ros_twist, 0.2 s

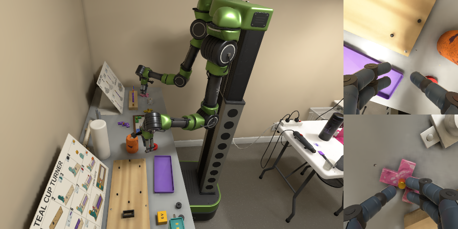R 448 -471 874, 0 0 -100, 34 94 0, 13, tips 0 -15 146, 12 15 146, -12 15 146. L 386 303 962, 0 0 -100, 42 -91 0, 27, tips 0 23 145, 12 -22 147, -12 -21 146. Base. Camera 346 1076 1726, -8 -82 -57, -100 5 8

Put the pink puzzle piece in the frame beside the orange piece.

right_twist: {linear: {x: 0.001, y: 0.000, z: -0.013}, angular: {x: 0.00, y: 0.00, z: 0.00}}
right_gripper: {position: 0.006}
right_thumb: {thumb_x: 0.000, thumb_y: 0.015, thumb_z: 0.000}
right_index: {index_x: 0.000, index_y: -0.011, index_z: 0.000}
right_middle: {middle_x: 0.000, middle_y: -0.011, middle_z: 0.000}
left_twist: {linear: {x: 0.000, y: 0.000, z: 0.000}, angular: {x: 0.00, y: 0.00, z: 0.00}}
left_gripper: {position: 0.027}
left_thumb: {thumb_x: 0.000, thumb_y: 0.000, thumb_z: 0.000}
left_index: {index_x: 0.000, index_y: 0.000, index_z: 0.000}
left_middle: {middle_x: 0.000, middle_y: 0.000, middle_z: 0.000}
cmd_vel: {linear: {x: 0.000, y: 0.000}, angular: {z: 0.00}}
